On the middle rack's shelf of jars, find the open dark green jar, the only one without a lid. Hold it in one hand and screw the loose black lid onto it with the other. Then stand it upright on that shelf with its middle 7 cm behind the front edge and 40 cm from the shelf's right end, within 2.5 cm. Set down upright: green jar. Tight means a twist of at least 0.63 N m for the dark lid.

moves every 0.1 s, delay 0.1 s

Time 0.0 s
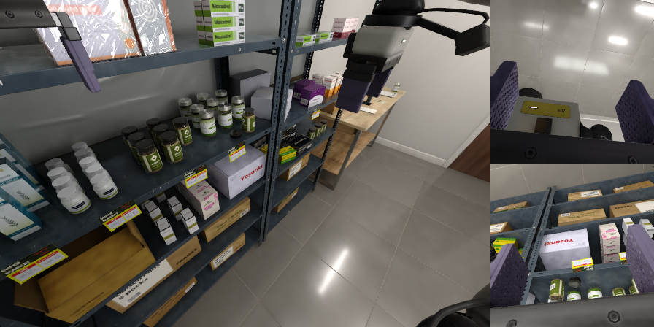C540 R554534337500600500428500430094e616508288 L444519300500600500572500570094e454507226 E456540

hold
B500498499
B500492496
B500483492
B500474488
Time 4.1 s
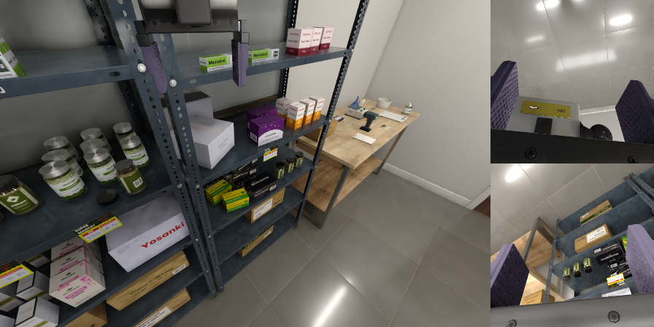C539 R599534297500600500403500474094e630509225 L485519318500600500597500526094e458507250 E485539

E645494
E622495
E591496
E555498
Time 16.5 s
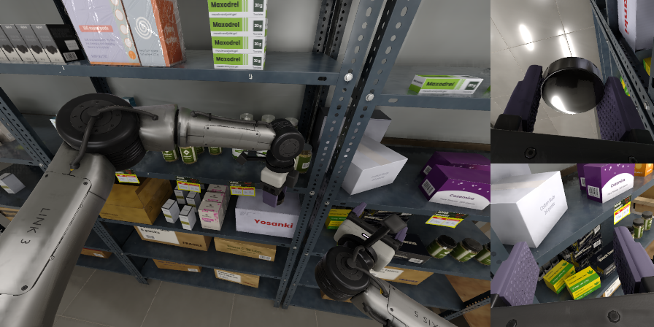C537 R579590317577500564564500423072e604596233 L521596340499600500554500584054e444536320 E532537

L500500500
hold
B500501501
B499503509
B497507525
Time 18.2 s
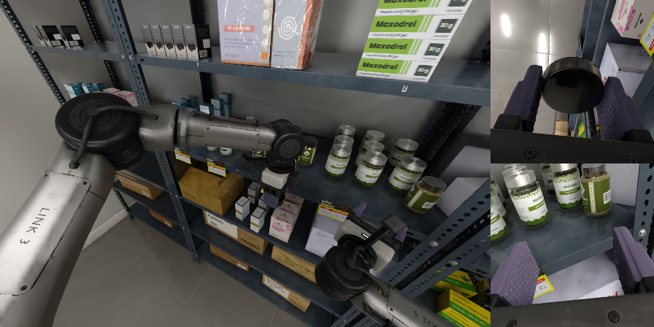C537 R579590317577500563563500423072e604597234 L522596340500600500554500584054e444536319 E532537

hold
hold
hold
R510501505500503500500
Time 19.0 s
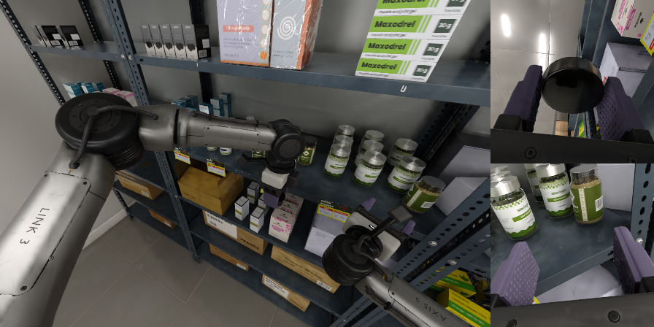C537 R587591321581500558558500419072e604596234 L522596340500600500554500584054e444536319 E532537

R545504523500508500500
R545505523
R541505521500502500500
R532504517
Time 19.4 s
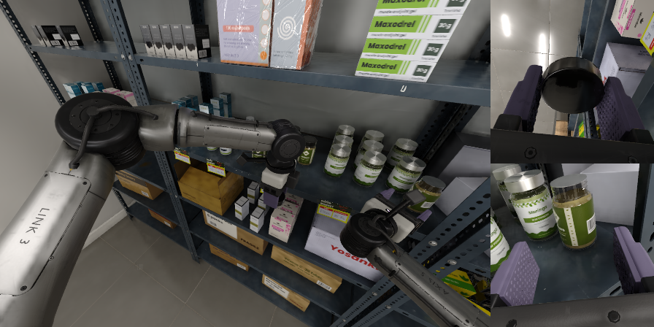C537 R608593332588500548548500412072e602596236 L522596340500600500554500584054e444536319 E532537

R522503512
R511501507
R504501502
hold
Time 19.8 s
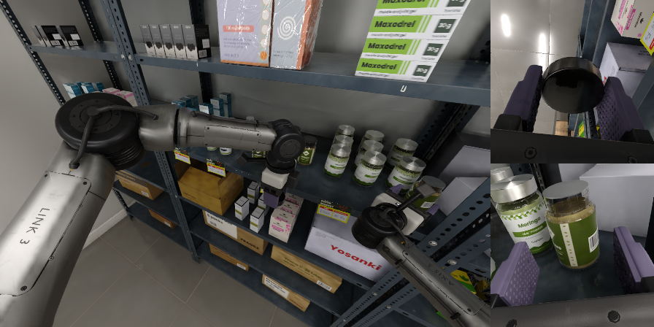C537 R616594336588500548548500412072e601595237 L522596340500600500554500584054e444536319 E532537

hold
R500500500
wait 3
R509501505
R518503511500500501500
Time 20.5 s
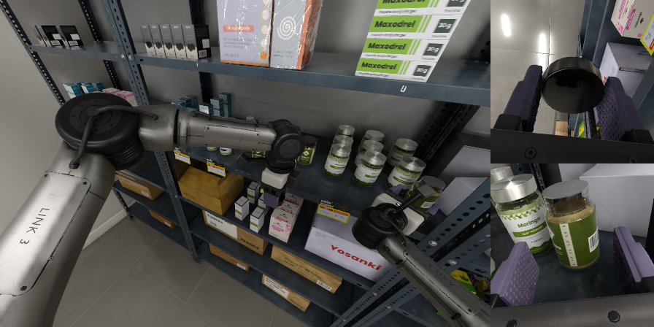C537 R616594336588500548548500412072e602595237 L522596340500600500554500584054e444536319 E532537

R525503514
R525502514
R522502512
R518501510501500500472
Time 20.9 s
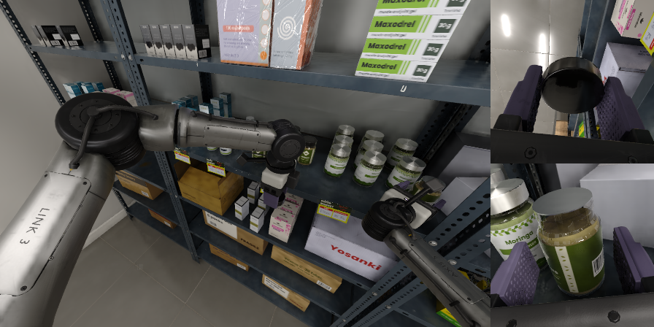C537 R626595342588500548548500412072e600594239 L522596340500600500554500584054e444536319 E532537

R511501506
R505500503
R501500501
hold
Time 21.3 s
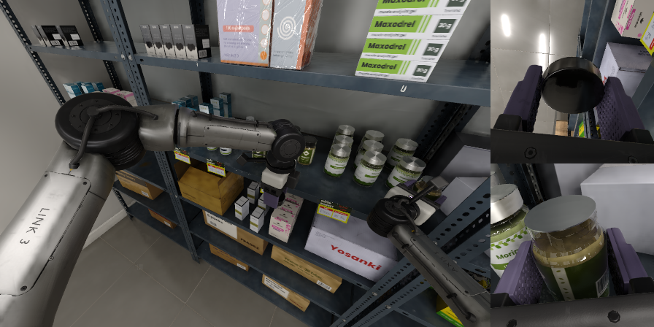C537 R630595344588500548548501412061e598594241 L522596340500600500554500584054e444536319 E532537

hold
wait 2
R495493497499499500500
R488487494
R475488487e509495492
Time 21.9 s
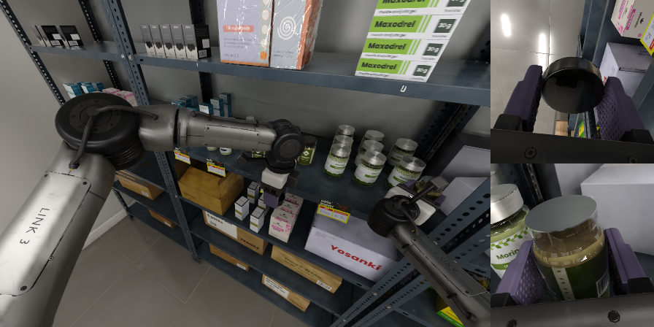C537 R629595344588500548548500412059e598594240 L522596340500600500554500584054e444536319 E532537

R464495481
R457500476
R455501475
R455500476
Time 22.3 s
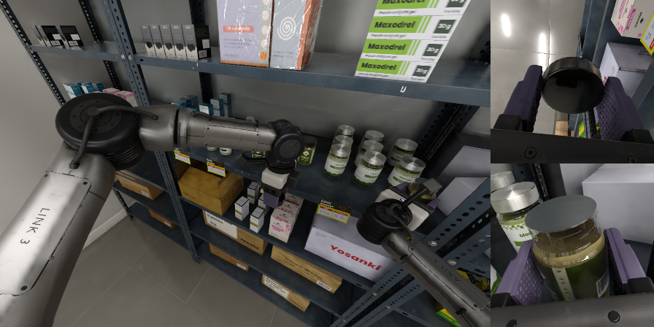C537 R616592337587501549549500413059e602594237 L522597340500600500554500584054e444536319 E532537

R455500476
R454501476
R455502476500500499500
R458509479500496499500
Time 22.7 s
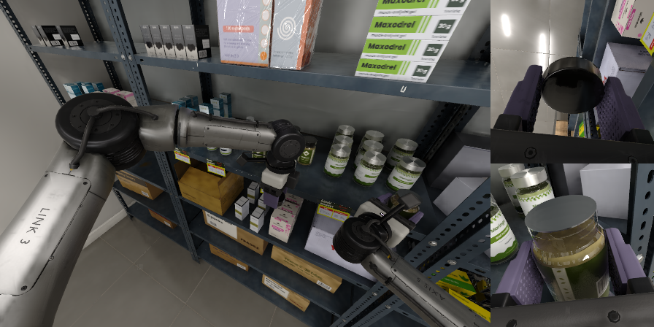C537 R600592327587501549549500413059e602597236 L522597340500600500554500584054e444536319 E532537

R462519481500491500500e500511496 L502500499
R466531484500486500500e505515489 L511500493
R470537487500483500500 L523500485
R472541488500481500500 L536500477
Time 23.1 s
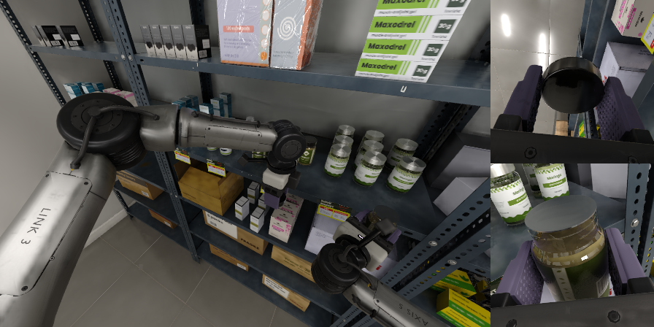C537 R581599318581500558558500419059e602601234 L523597339500600500554500584054e445536319 E532537

R474538489500481500500 L544501472
R479531491500485500500 L548501469e544500488
R485522494500489500500 L547501470e544500485
R492511497 L546501471500500499500e543502484
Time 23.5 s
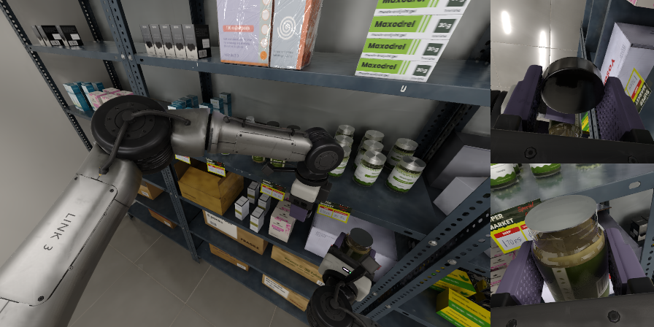C537 R571614314564500576576500436059e605608227 L540597328499600500554500584054e460536316 E532537

R498504499500498500500 L544503473e541505484
L540505476e538508485
L536508480e534510485
L529509483e528510487
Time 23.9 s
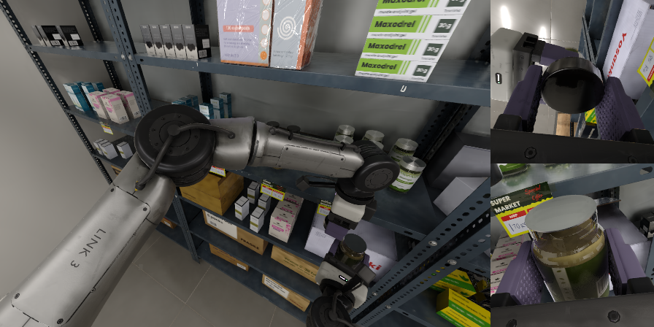C537 R569617313560500580580500440059e605610226 L558598317500600500554500584054e478538309 E532537

L523507487e522508489
L513504493
L505501498
hold
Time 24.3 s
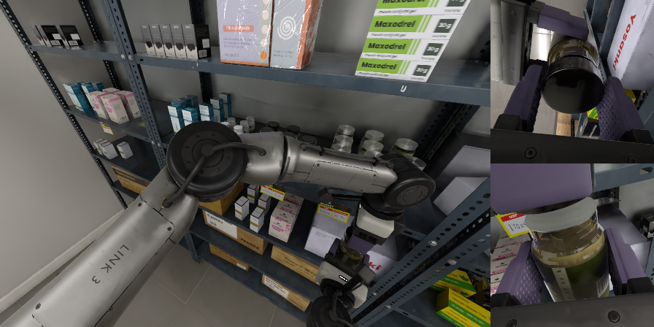C537 R569617313560500580580500440059e605610226 L567601311500600500554500584054e487541305 E532537

hold
R500500500
L500502501
L500504502
L500506501
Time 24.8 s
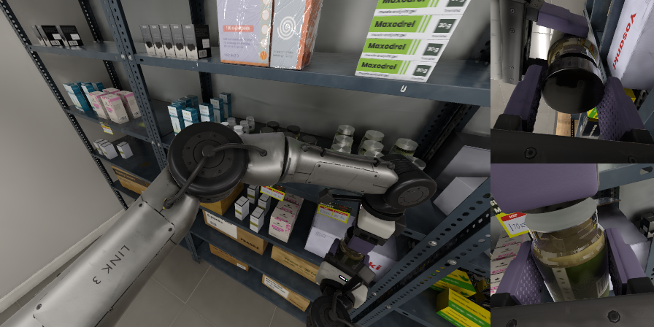C537 R569617313560500580580500440059e605610226 L568601311500600500554500584054e487541305 E532537

L500506500
L500506500
L500505500
L500505500
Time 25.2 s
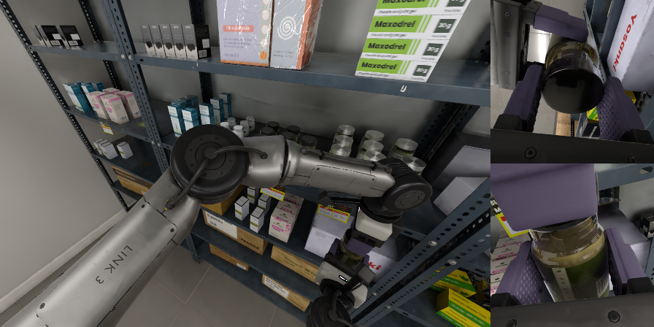C537 R569617313560500580580500440059e605610226 L568603312500600500554500584054e487543305 E532537

L500505500
L500505500
L500505500
L500505500
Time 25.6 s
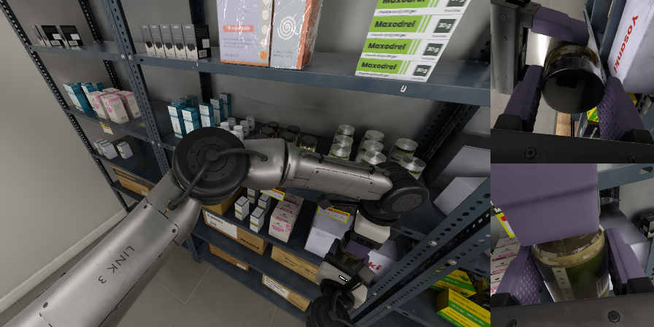C537 R569617313560500580580500440059e605610226 L568606312500600500554500584054e488544306 E532537

L500506501
L499506501
L499506501500500500500
R500499500 L500499500
